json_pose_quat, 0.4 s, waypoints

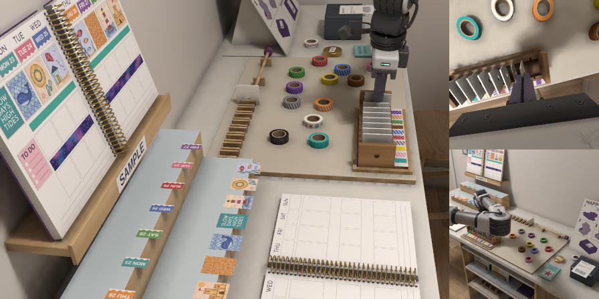R 573 16 87, 8 -9 -99, 16 -98 10, 2. Camera 442 1105 647, 35 -77 -53, -93 -37 -8
{"arm": {"position": [0.573, 0.016, 0.087], "rotation": [0.046, 0.995, 0.080, 0.034], "gripper": 0.002}}

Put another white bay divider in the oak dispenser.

{"arm": {"position": [0.577, 0.015, 0.083], "rotation": [0.016, 0.996, 0.088, 0.009], "gripper": 0.000}}
